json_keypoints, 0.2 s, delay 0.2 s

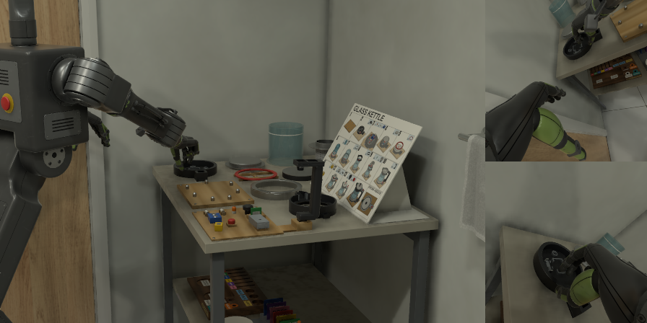R 672 81 43, 32 10 -94, 91 24 34, 26, tips 15 27 124, 24 67 125, 6 67 125, -10 40 66, -22 39 60. L 445 289 117, -2 2 -100, -97 22 2, 96, tips 15 12 123, 21 -106 124, 4 -106 125, -13 -107 122, -28 -104 102. Base. Camera -1010 -1511 623, 76 60 -24, 62 -78 0
{"right": {"points": [633.1, 68.6, 156.0, 651.0, 75.5, 35.4, 692.6, 86.7, 50.8], "thumb": [14.9, 26.6, 124.1], "index": [24.0, 67.4, 125.4], "middle": [6.4, 67.2, 125.1], "ring": [-10.1, 40.5, 66.2], "little": [-21.6, 39.2, 60.0]}, "left": {"points": [446.8, 286.4, 237.2, 388.4, 301.6, 118.4, 501.5, 275.5, 116.2], "thumb": [15.1, 12.0, 123.1], "index": [21.1, -105.7, 124.2], "middle": [4.0, -106.2, 125.3], "ring": [-12.5, -106.9, 121.6], "little": [-28.2, -104.4, 102.2]}, "base": [0.0, 0.0, 0.000]}

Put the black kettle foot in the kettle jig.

{"right": {"points": [633.2, 66.0, 133.4, 651.0, 73.0, 12.7, 692.6, 84.1, 28.1], "thumb": [14.7, 26.7, 124.3], "index": [23.2, 67.1, 125.7], "middle": [6.4, 67.9, 125.4], "ring": [-10.5, 40.5, 65.7], "little": [-21.5, 38.7, 59.4]}, "left": {"points": [446.9, 286.0, 237.5, 388.6, 301.4, 118.6, 501.6, 275.3, 116.4], "thumb": [15.0, 12.0, 123.1], "ring": [-12.6, -106.9, 121.5]}, "base": [0.0, -0.1, 0.000]}
